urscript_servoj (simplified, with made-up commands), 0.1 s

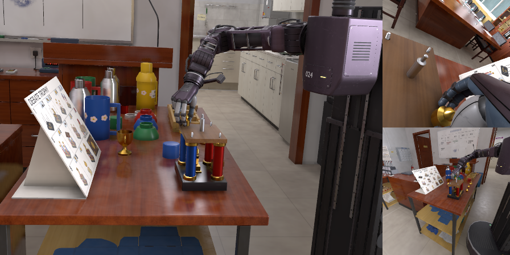R joints 81 69 -98 122 59 -45 32, 449 -193 928, -1 -1 -100, 85 53 -1, 25, tips 11 20 104, 21 58 105, 5 58 104, -9 34 48, -18 35 43. Torso joints 682. Base. Camera 1051 1065 1245, -43 -87 -23, -90 43 5
servoj([1.4188, 1.2071, -1.7163, 2.1311, 1.0379, -0.7924, 0.5552])
rq_move(174)
set_thumb([0.011, 0.020, 0.104])
set_index([0.021, 0.058, 0.105])
set_middle([0.005, 0.058, 0.104])
set_ring([-0.009, 0.034, 0.048])
set_little([-0.018, 0.035, 0.043])
set_torso([0.682])
set_base([0.000, 0.000, 0.0000])

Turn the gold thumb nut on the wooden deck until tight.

servoj([1.4721, 1.1943, -1.7581, 1.9870, 1.5264, -0.7010, -0.1815])
rq_move(168)
set_thumb([0.012, 0.019, 0.104])
set_index([0.021, 0.059, 0.105])
set_middle([0.005, 0.059, 0.104])
set_ring([-0.009, 0.034, 0.050])
set_little([-0.018, 0.033, 0.046])
set_base([0.000, 0.000, -0.0002])
